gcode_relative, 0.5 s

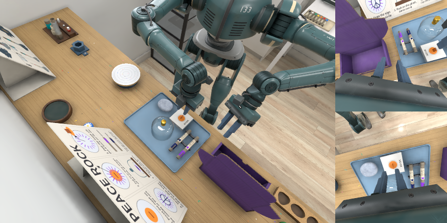R 509 3 91, -1 -1 -100, 31 95 -1, 22. L 544 173 131, 56 -19 -81, -66 -69 -30, 30. Base. Camera 925 64 743, -50 -14 -86, -43 90 10

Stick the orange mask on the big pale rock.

T1 G91 G1 X1.7 Y2.0 Z-12.1 A-0.2 B0.3 C-0.3 S22.4
T2 G91 G1 X20.3 Y-30.7 Z-44.3 A-19.2 B1.9 C20.7 S29.9
